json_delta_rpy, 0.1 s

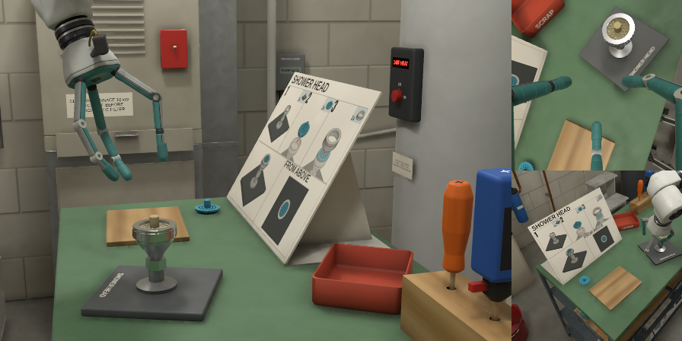R 526 -202 996, 31 -33 -89, -89 22 -40, 77, tips 0 -45 200, 39 22 200, -39 22 200. Camera 403 -1213 1212, 29 93 -22, 95 -30 0

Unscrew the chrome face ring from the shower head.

{"arm": {"position": {"x": -0.2, "y": -8.4, "z": 1.0}, "rotation": {"roll": 2.7, "pitch": 0.9, "yaw": -3.4}}}
